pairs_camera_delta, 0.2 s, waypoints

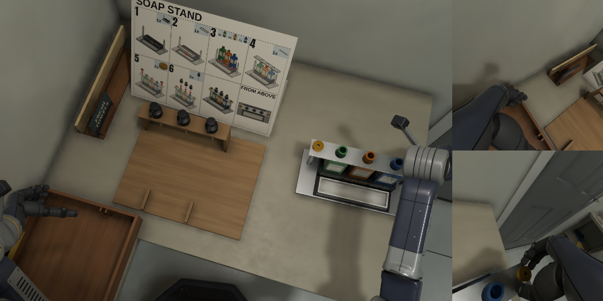R 463 42 969, 1 36 93, 91 -40 14, 28, tips 14 25 125, 24 68 125, 6 69 126, -10 42 57, -22 41 52. L -367 111 896, 60 -2 80, 75 36 -56, 96, tips 15 12 123, 21 -106 124, 4 -106 125, -13 -107 122, -28 -104 102. Base. Camera 1072, -1 -35 -94

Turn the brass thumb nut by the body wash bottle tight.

R: position x=+1 y=+0 z=+0 rotation rx=-0.2 ry=-9.6 rz=-24.9 grip=+1 thumb thumb_x=+0 thumb_y=+0 thumb_z=+0 middle middle_x=+0 middle_y=+0 middle_z=+0 ring ring_x=+0 ring_y=-1 ring_z=+3 little little_x=+1 little_y=+0 little_z=+2 | L: position x=+0 y=-1 z=+1 rotation rx=-0.1 ry=+0.0 rz=+0.0 | base forward=+0 left=+0 turn_left=+0.0
